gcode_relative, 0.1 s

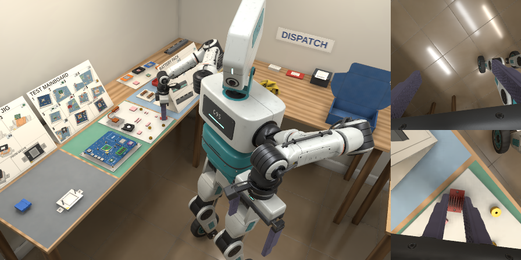R 89 -554 20, 0 0 -100, 39 92 0, 25. L 362 447 415, 0 0 -100, 0 -100 0, 128. Base. Camera 767 748 1146, -44 -63 -64, -84 54 5

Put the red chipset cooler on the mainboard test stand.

T1 G91 G1 X2.0 Y1.1 Z11.0 A0.0 B0.0 C0.0 S18.6
